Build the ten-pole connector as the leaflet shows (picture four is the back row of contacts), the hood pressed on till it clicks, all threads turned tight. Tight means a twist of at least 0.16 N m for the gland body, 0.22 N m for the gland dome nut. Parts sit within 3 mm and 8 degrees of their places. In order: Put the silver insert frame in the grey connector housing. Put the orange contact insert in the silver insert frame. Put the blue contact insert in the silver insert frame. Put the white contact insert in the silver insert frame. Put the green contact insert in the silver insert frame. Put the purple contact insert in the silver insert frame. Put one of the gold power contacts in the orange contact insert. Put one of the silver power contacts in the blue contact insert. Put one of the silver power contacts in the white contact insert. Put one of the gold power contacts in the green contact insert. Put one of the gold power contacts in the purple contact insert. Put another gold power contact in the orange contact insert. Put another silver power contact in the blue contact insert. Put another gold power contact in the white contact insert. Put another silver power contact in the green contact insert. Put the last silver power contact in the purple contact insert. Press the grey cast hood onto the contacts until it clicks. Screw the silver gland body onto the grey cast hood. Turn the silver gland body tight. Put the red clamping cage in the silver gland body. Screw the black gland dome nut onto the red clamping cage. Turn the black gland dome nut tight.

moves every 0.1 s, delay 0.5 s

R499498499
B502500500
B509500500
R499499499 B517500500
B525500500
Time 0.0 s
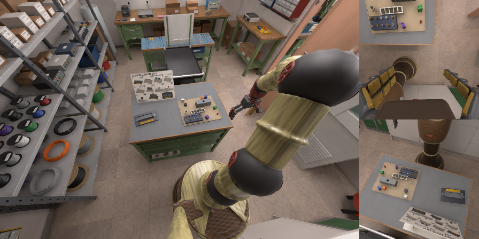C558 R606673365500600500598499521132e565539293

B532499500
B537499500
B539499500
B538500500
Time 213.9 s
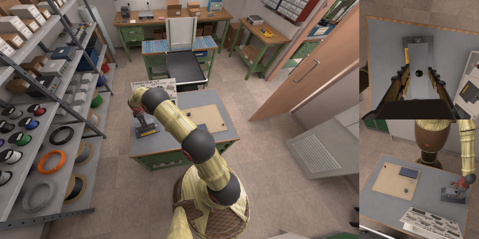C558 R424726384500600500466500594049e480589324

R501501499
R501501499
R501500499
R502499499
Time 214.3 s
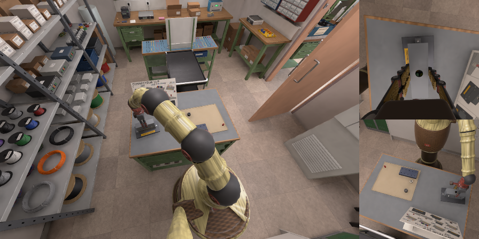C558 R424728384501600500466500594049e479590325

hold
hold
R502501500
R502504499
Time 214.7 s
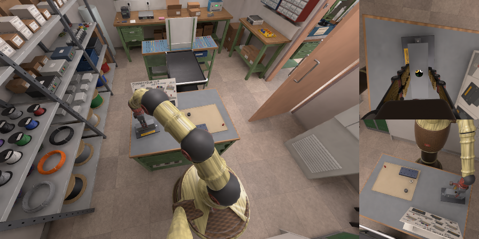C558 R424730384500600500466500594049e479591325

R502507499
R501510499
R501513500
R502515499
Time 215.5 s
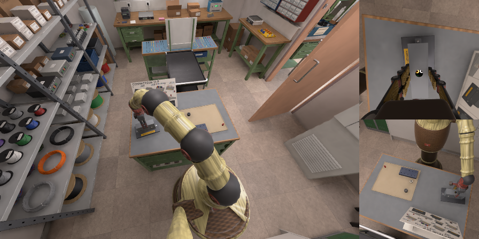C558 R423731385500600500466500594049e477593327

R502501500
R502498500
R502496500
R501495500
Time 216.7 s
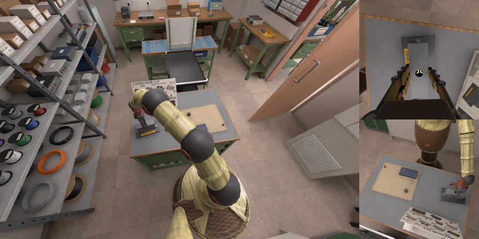C558 R424731383500600500466500594049e479591325

hold
hold
hold
R502495499
R502488499
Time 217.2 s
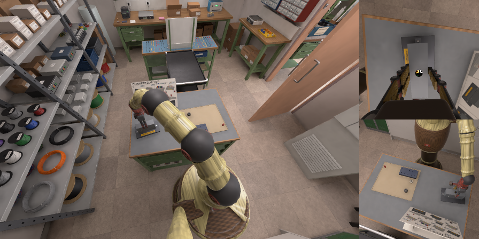C558 R424730384500600500466500594054e479591325

R503481499
R506476499500499500500
R517480501500498500480
R531488505500498500500
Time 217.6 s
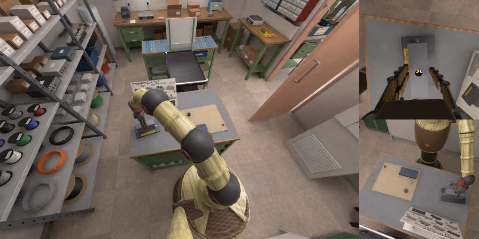C558 R424730384500600500466500594062e479591325

R547500507500497500500
R559504509500496500500
R567506510500496500500
R570506510500496499500
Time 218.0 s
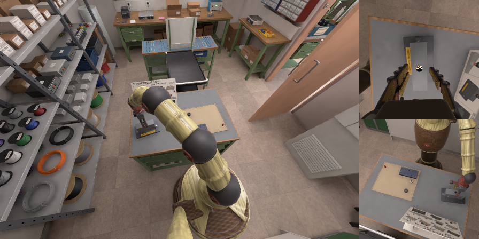C558 R427722384500600500465500594062e482585324

R569506509500496499500
R568506509500496499500
R569507509500497499500
R569507511500496499500
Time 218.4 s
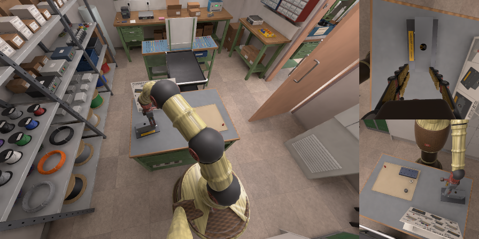C558 R445723387499600500461500592057e490581326

R569507510500496500500
R569507510500496500500
R567506510501496499500
R563506509501496499500
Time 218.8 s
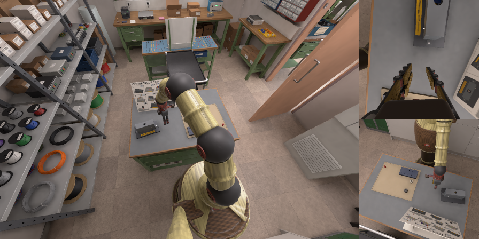C558 R472726391500600500456500590042e503577330

R554508507500496499500
R545511506500497499500
R533514505500498499500
R523515503500498499500
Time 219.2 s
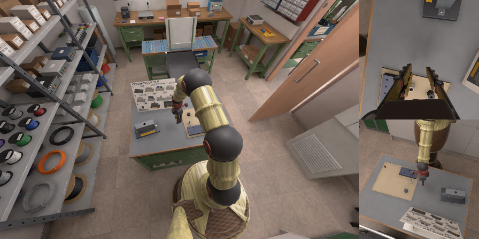C558 R500730395499600500451500587042e517576334

R513513501
R506508500
R501502500
R500500499
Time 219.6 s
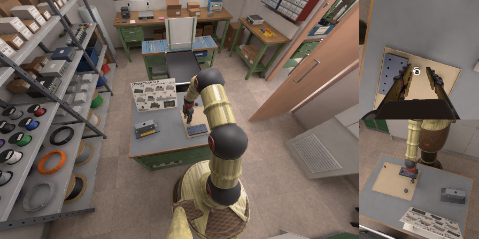C558 R521734398499600500447500585042e529578338

hold
Re499500507
hold
hold
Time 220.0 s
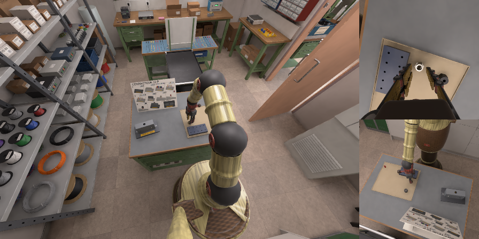C558 R525739399500600499446501584042e533583341

hold
hold
hold
R500498498
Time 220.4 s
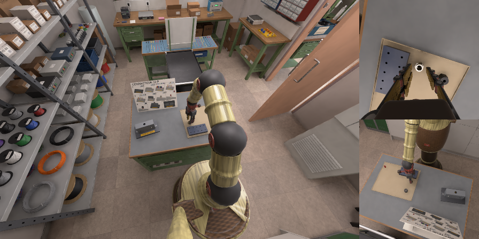C558 R525740399500600500446500584042e532582342

hold
hold
hold
hold
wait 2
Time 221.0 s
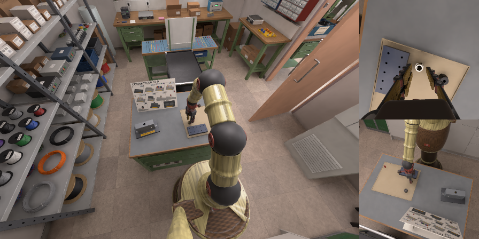C558 R525740399500600500446500584042e532582342

R500504499
R500509499
R500513499
R500512500501500500477
R501513499
R501511499
R501507499
hold
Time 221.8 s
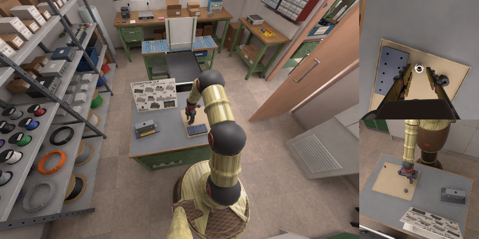C558 R525742399500600499446501584042e532584343

hold
R501498499500500500490
R501498499500500500490
hold
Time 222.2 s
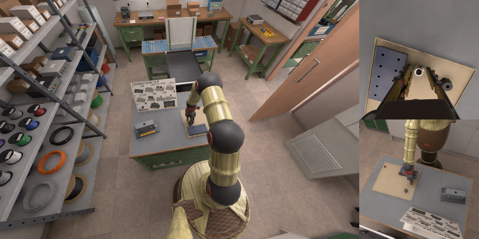C558 R525748399500600500446500584036e532589345

hold
hold
hold
hold
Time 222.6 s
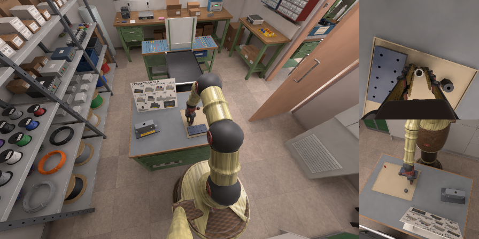C558 R525748399500600500446500584031e532589345

hold
R500493499
R499488499500499500500
R493485498500495500500
R484485495500490500500
R468484494500484500500
R453483492500478500500
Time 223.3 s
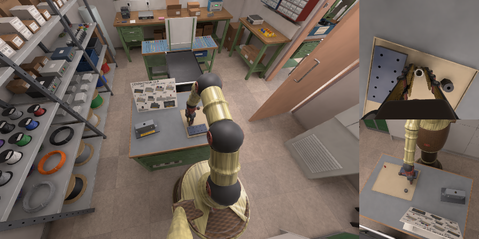C558 R525748399500600500446500584031e532589345

R442483490499475500500
R437481489499475501500
R436480489499476501500
R436479488500476501500
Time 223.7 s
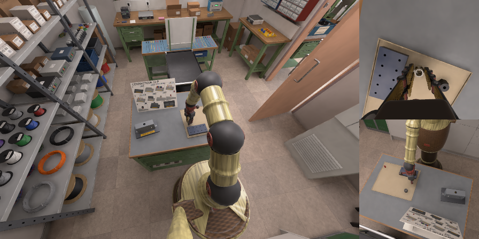C558 R522744398501600500440500580031e530585343

R437480489500475501500
R437480489499475502500
R436480489499475502500
R436480489500476501500
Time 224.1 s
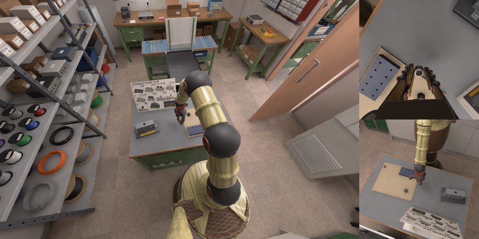C558 R500737395501600500418501557031e517581338

R437480489500476501500
R437480489500475501500
R441481490499475501500
R446483490499476501500
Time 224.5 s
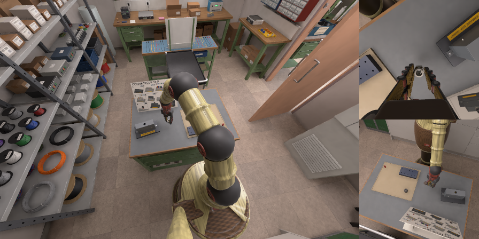C558 R471729391501600500402501521031e501578330

R455489492499478501500
R465497493500480501500
R476504495500485501500
R485507497500491502500
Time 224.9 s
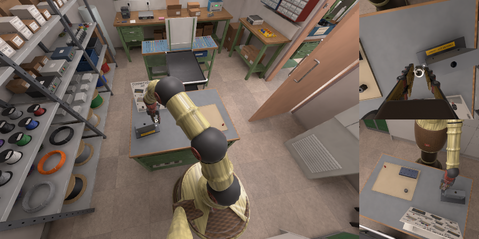C558 R448722387501600500400501490031e492579326

R493507498500496501500
R499504499
hold
hold
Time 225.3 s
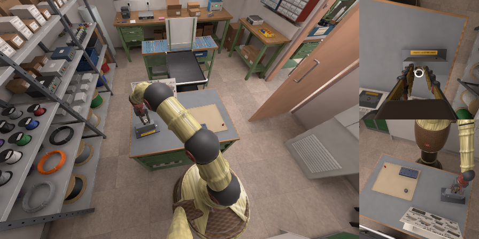C558 R428718384501600500409501459031e483582323

hold
hold
hold
R502498500
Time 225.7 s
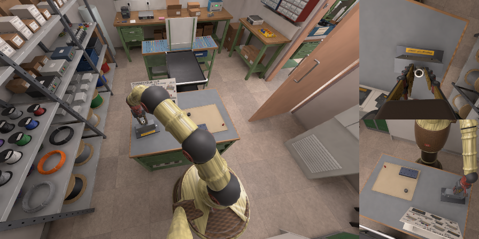C558 R424722383501600500413500452031e480586323

hold
hold
hold
hold
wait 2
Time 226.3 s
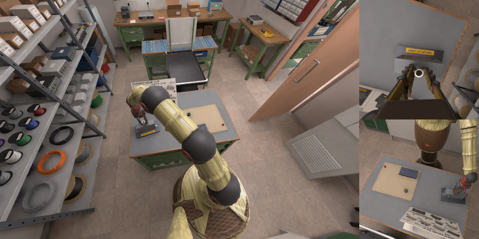C558 R424722384501600500412500452031e480586323

R502499498
R503501498
R503502498
R502501499
R501500499
R502500499
R501500499
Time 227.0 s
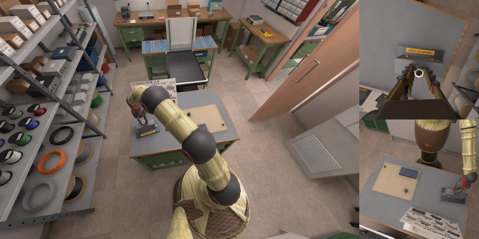C558 R424722383501600500412500452031e480586323

R501500499
R501501499
hold
hold
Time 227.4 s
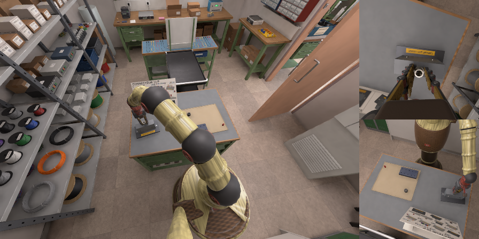C558 R424723383501600500412500452030e480587324

R502501499500521500500
R502500499501542500500
R502500499501554500500
R502500499501555500500
R502500500500556500500
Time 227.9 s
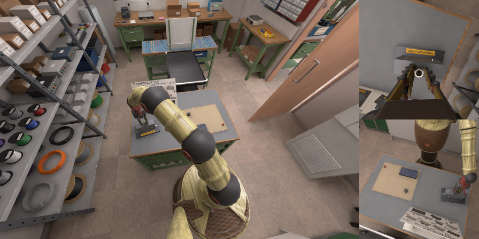C558 R424723384501600500412500452030e479587324

R502500500500556500500
R503500499500555499500
R503500499501555499500
R503499499501555499500
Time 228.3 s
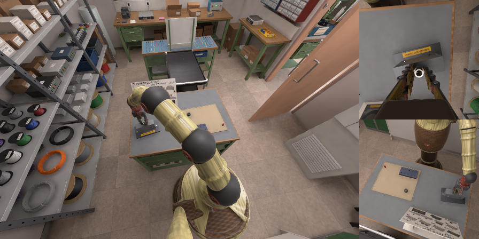C558 R424723384500600500400500496030e480587324

R503499499500556499500
R503499499500556499500
R503499499500555499500
R503499499500555499500
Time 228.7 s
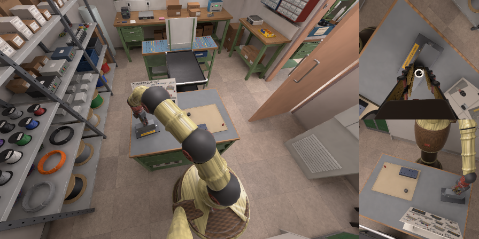C558 R424723384500600500426500567030e480587324

R503499498500556500500
R503499498500556499500
R503499498500555499500
R503499498500555499500
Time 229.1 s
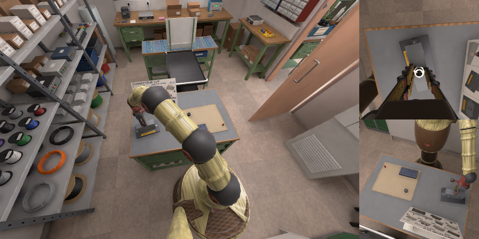C558 R424723384500600500495500600030e480587324

R503499498500555499500
R503499498500556499500
R503499497501556499500
R503499497501555499500
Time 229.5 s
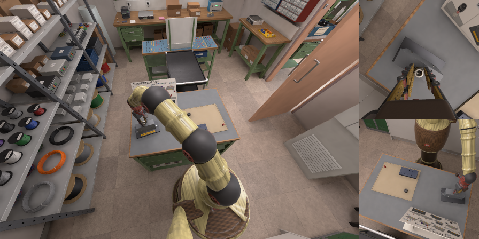C558 R424723383500600500573500569030e480587324

R502499497500555499500
R502499497500555499500
R502499498500556499500
R502499498500556499500
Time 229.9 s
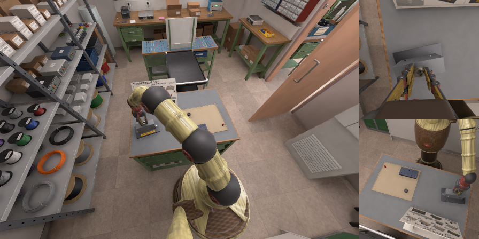C558 R424724383500600500600500498030e481586323

R502499498500555499500
R501499498500555499500
R501499498500555500500
R501499498500555500500
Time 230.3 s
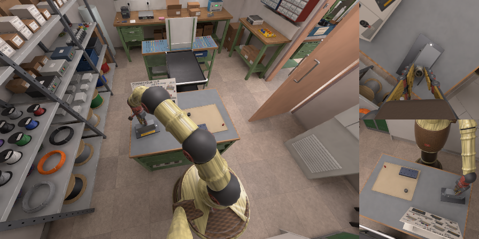C558 R424724383500600501577501436030e480586323

R501499499500551500500
R501499499500533500500
R501499499500514500500
hold
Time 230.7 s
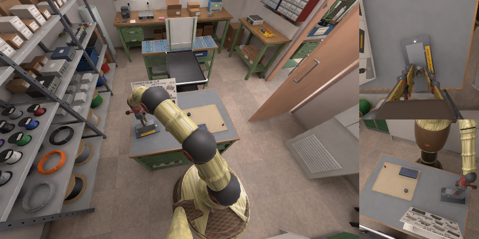C558 R424724383500600501510501400030e480587323

hold
R501499499500500500510
hold
hold
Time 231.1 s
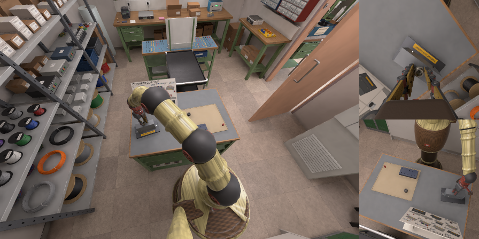C558 R424724383500600500447500416030e480587323

hold
R501499499
hold
R502497499500496500500
R502497499500477500500
